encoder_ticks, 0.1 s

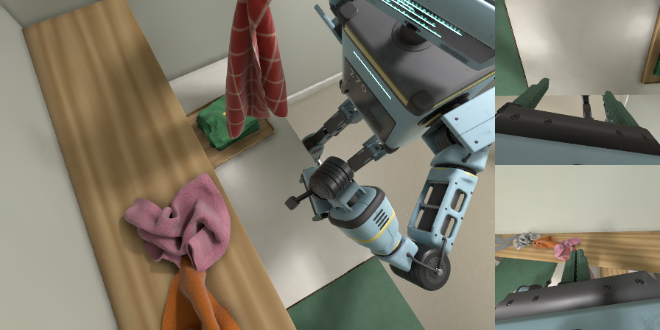R joints 164 27 -79 85 -91 79 47, 480 -75 774, 86 31 -41, 34 -94 -1, 2. L joints 91 42 -56 118 -94 114 59, 424 203 272, -1 -2 -100, -20 -98 2, 103. Torso joints 451. Base. Camera 667 285 1044, -16 -31 -94, -90 45 0
3909,2359,1149,3015,1013,2948,2588,2,3084,2531,1416,3388,984,3345,2715,103,451,0,0,2048

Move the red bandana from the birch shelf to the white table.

3900,2318,1163,3008,1033,2947,2594,0,3084,2532,1416,3388,984,3345,2715,103,451,0,0,2048
